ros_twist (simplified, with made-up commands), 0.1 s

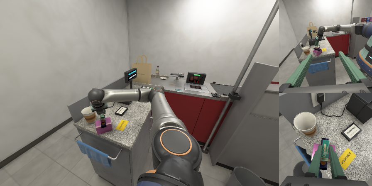R 486 -436 141, 41 -39 -83, -69 -72 -1, 21. L 427 90 312, -14 -98 -17, -99 14 -2, 80. Camera 75 -84 529, 34 -82 -45, -92 -38 0

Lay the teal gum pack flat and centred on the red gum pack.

right_twist: {linear: {x: -0.001, y: 0.013, z: -0.013}, angular: {x: 0.00, y: 0.00, z: 0.00}}
right_gripper: {position: 0.019}
left_twist: {linear: {x: 0.000, y: 0.001, z: 0.000}, angular: {x: 0.00, y: 0.00, z: 0.00}}
left_gripper: {position: 0.080}
